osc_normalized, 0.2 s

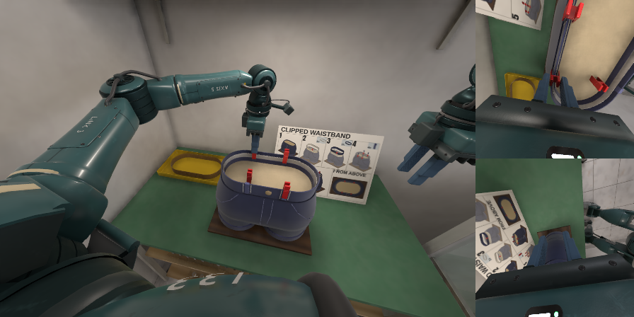R 498 -210 357, -1 0 -100, -98 -22 1, 32. L 524 166 296, 0 0 -100, -98 -21 0, 22. Base. Head 25 40. Camera 106 36 610, 69 32 -64, 42 -91 0

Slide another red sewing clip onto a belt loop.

[0.000, 0.000, 0.000, 0.000, 0.000, 0.000, 0.42, 0.000, 0.000, 0.000, 0.000, 0.000, 0.000, 0.41, 0.000, 0.000, 0.000, 0.000, 0.000]
